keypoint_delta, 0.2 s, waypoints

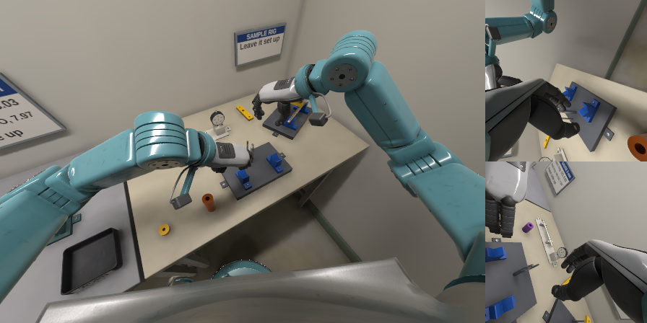R 75 305 366, 1 97 23, -88 -11 47, 39, tips 15 19 124, 21 73 126, 4 73 125. L -30 363 237, -9 94 32, -96 0 -28, 36, tips 15 -22 124, 21 -72 125, 4 -72 125. Base. Head -6 55. Camera 1309, 0 82 58, 100 0 0

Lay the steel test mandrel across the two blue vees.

R455520514479501499502498497t500506500i500496500m500496500 L472506482506499511521500494t500503500i500497500m500497500 B500500500
